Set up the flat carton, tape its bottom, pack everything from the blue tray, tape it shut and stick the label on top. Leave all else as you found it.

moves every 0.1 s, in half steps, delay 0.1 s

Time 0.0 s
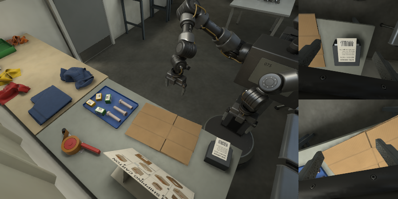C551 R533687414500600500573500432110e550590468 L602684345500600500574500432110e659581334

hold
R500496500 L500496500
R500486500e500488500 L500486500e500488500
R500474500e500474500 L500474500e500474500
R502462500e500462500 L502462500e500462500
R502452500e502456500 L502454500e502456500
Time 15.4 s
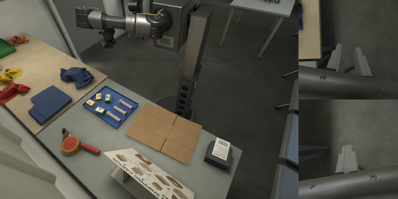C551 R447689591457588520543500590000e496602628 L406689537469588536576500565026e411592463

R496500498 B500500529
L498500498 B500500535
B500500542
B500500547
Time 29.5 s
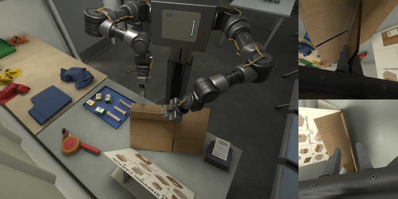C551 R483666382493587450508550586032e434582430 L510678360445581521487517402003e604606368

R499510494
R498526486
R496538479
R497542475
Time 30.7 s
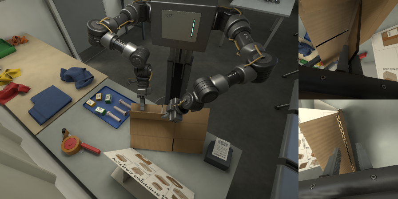C551 R482679374493587451508550586032e434594428 L510678360445581521487517402003e604606368

hold
hold
R500500500
hold
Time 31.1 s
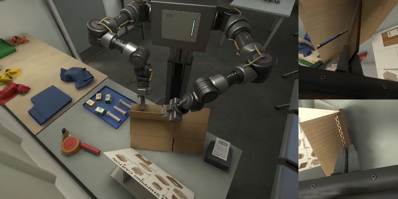C551 R482679374494587450507550586003e434594427 L510679360446581521487517402003e604606368

hold
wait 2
R500490502504492504500 L500486496
R500478504509482509500 L499472492504498502500
R497466508514468516500 L500456486506498501500
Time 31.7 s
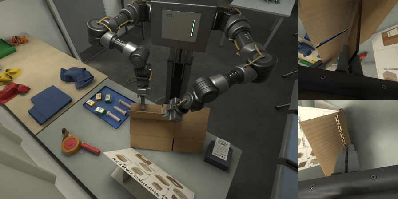C551 R482678374494587451503549587003e434593428 L510677359446581522487517402003e604606368

R493458511520458518500e501448508 L498448484506500501500
R486454515524446521500e501440512 L496444479506500501500
R480456516525438525500 L495446475506498501500
R474466515526434523500 L495458473508498501500
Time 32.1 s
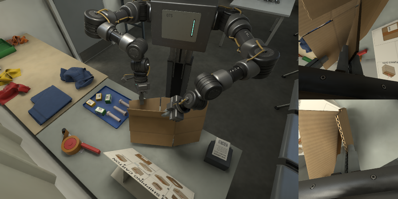C551 R481669376496592462468535588003e434584429 L509667356446580526487522403003e602600368

R469478511526434521500 L495474473508498501500
R463490508526434517500 L495490471506498499500
R459498504527432515500 L495500469506498499500
R454504499527432513500 L497510470506498501500
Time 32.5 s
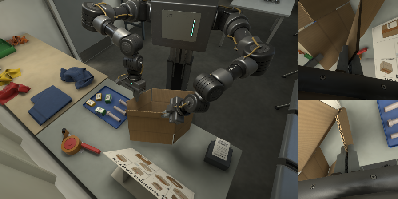C551 R474664378498597476426515566003e433577432 L508663351447579530487528405003e597597368

R452508495527432511500 L497518470506498501500
R451514489525432507500e528492483 L499526470504498498500
R453518485524432505500 L505528468504498498500
R468516482519430506500 L523524472504498498500
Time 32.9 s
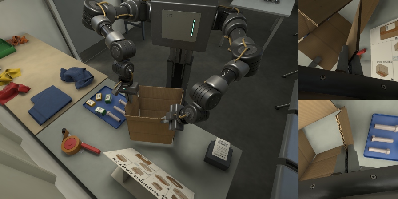C551 R464666375502600494401503517003e436575431 L508668344447577535487533407003e587599370

R486512484513430505500 L545516477
R500506484508430505500 L556506482
R502502484504430504500 L560500486
R500500480501430506500e534502482 L555498490
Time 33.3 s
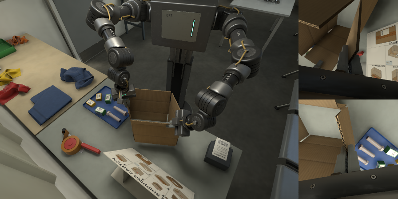C551 R463667371502600499404502472003e442575427 L515670342447576536487535407003e590600369

R494502481501440506500e532506481 L545500491
R492504497504482504500 L519502494
R492504517504530504500 L488502497
R489506529504562504500 L466502502
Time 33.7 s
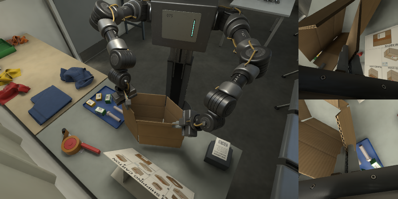C551 R464667368502600499415501448003e446575425 L521670341446576536486535407003e596600368

R487508531504574504500 L453504507
R487510525504580502500 L449508507
R490514517504580502500 L447514504
R491518509504574502500e494514499 L451518503
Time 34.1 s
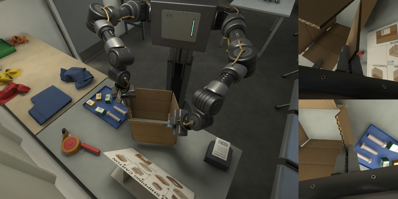C551 R462668373501600499400501496003e440577427 L510671343447577536486535407003e587601370

R492518501502564502500 L458518501
R494514499498542504500 L474512499
R496508500496520504500
hold
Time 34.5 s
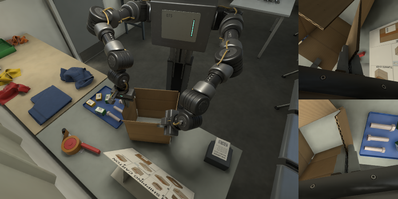C551 R461670373501600502404501529003e440580427 L503673344449578537487535407003e575602373

hold
L503506492
L503510490504494502530e508510499
L501512488510494501500e483516506
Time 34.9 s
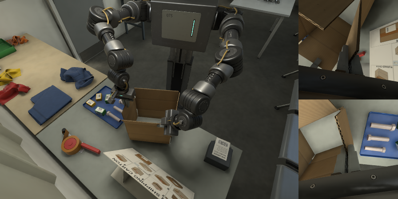C551 R461670373502600502404501529003e440580427 L503673344449577537487535407003e575602373

L498488478512496501537
L493444467
L495418467496504504516
L506428485484514502500
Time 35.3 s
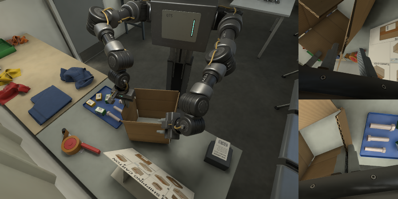C551 R461671373500600501405500531003e439580427 L503666338448575541488541410044e568603376

L517456508472528503500
L527478527461542506500
L534494540455554505500
L537498546453560503500
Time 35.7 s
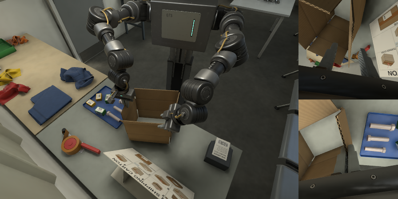C551 R461671373500600501405500531003e439580427 L506658341455582535465520408044e574591374

L537498548456562501503
L535498550458564499500
L537500550460566496500
L537500548464564494500
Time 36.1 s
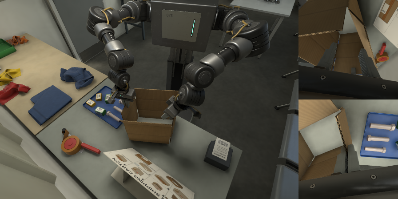C551 R461671373500600501405500531003e439580427 L514658351468592524428493431047e586578373

L537498548467566492500e502436522
L537498546469568491500
L537498548471570489500
L537498550473570487500e490462521
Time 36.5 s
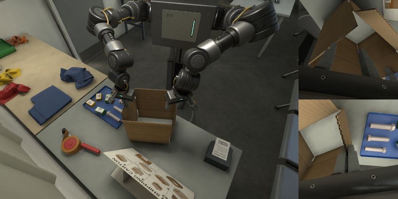C551 R461671373500600501405500532003e439580427 L521658361483598513404486475047e587566377

L535500546476568483503e486472519
L534502542480568482500e473470523
L527516533486554484497
L514536520493528491500
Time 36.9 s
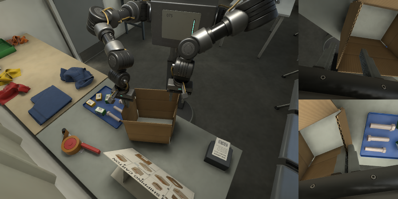C551 R461671373500600501405500531003e439580427 L528658370498600502403497525050e584558381

L507556509498508498488e490540483
L504564500
L502552498502498500462
L500526500
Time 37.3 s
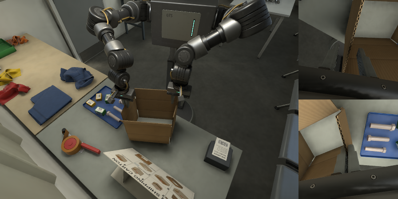C551 R461671373500600501405500532003e439580427 L529669372500600500405500532031e581563380

L498506502500500500500
hold
L500498502
hold
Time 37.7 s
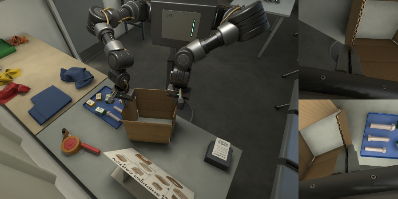C551 R461671373500600500405500532003e439580427 L529671372500600500405500532002e581566379

hold
hold
hold
hold
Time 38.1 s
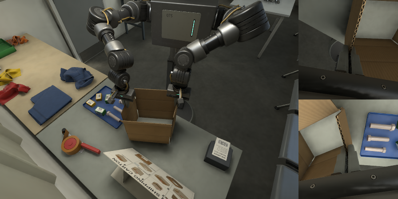C551 R461671373500600501405500532003e439580427 L529671372500600500405500531002e581566379

hold
hold
R502504498
hold
hold
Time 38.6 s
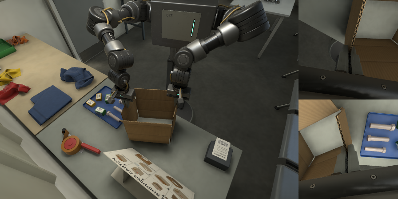C551 R461671373500600501405500532003e440580427 L529671372500600500405500531002e581566379

hold
R506504501499488506500 L494498503498488496500
R510504499501476512500 L489500505495478487500
R514504500502470518500 L483502506496472483500
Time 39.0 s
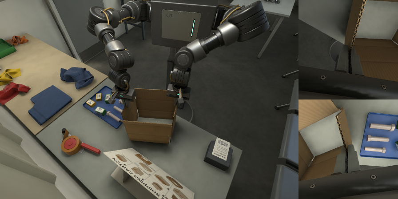C551 R462671373499600501404499529003e441580426 L529671372502600500404502529002e580566379

R512504499502472520513 L481502504496472481513
R508504499500482514500 L486500502497482488500
L492500501
L498500500
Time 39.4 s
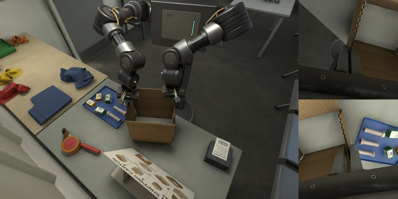C551 R464671373486599502402486512016e449578423 L526671373514599499402514512005e568568383

R504498498498500498524 L498500502500500504524
R516500498498500486500 L486500502500502516500
R531500495495502473530 L471500505503504530500
R543504495496502477500 L457502507507504543500
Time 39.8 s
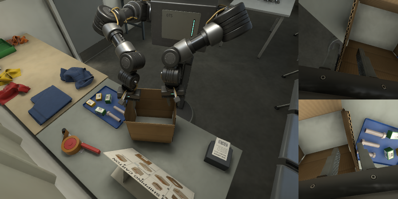C551 R465672373490599501401490512040e448579423 L525671373510600499401510511040e570568382

R551510491499502490526 L451504509509502549500
R559516490 L457506505508500555500
R562520489 L463510504510500559500e605556457
R559526490 L467514505510500559500e603570463
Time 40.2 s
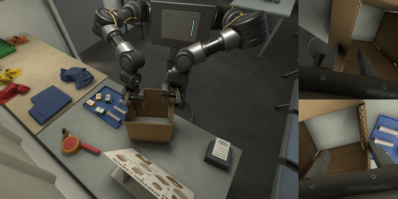C551 R475673372499600500401499513081e448581423 L516672375477597503404477513040e586573374

R557530492 L465518506510500561500e604592467
R545534495 L469518505510500559500e595604476
R533536495 L475520503510500555500e588608485
R523538496 L486524502507500547500e571604494
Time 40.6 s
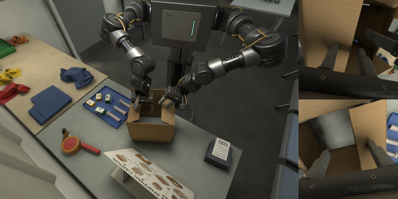C551 R485679370499600500401499513081e455586419 L510675375440580508421440510040e607590368

R519538496 L492532503506500539500e554596502
R512528499 L496532502505500527500e538570504
R506518499500500498530 L500530502502500516500
R508508499 L500522502
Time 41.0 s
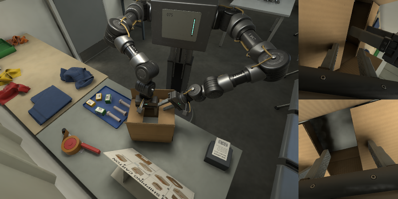C551 R489685370499600500401499513080e458590417 L508680375421560510440420508040e618607368

R512500497
R525500497
R533502495
R529506495
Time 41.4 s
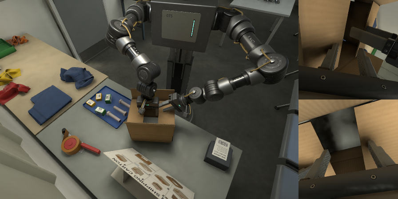C551 R492686369500600500401500513093e462592416 L508682375419558510443418508039e620611369

R518510498
R508508499
hold
hold
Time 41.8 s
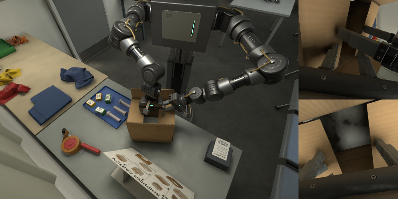C551 R495687369500600500401499513110e464593415 L508682375419557510443418508039e620611369

R502508500 L522472498527488493500
R502514500 L549442495554474488500
L563424493564466483500
R502506500e496506500 L561426492564466481500e557444512
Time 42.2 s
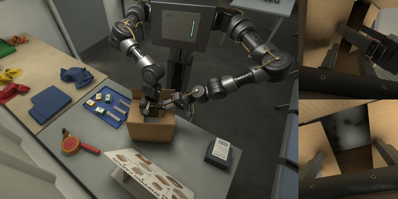C551 R496688369500600500401500513110e464593415 L513676375420558513440421488040e625607369

Re502500500 L546432483565466479500e537444508
R498506500500500500500 L527446469565466477503
L501466450563466475500
R498506500 L479480431561464474505
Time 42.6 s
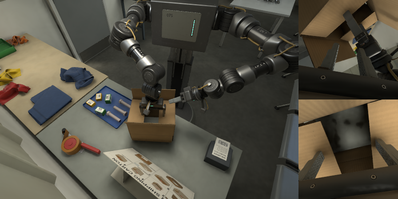C551 R496688369500600500401500513110e464593415 L522662372423561520441444442040e634597371

L462488422559464474500
L455494417559464472500
L453496416559464472500
L455498417555464472504
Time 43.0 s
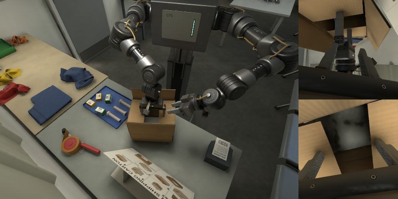C551 R496688369500600500401500513110e464593415 L517659356428563529454487412045e621597369

L455498417554462470500
L456502423552464469500
L467516450537474478500e394510515
L482534482520484486494e447518508
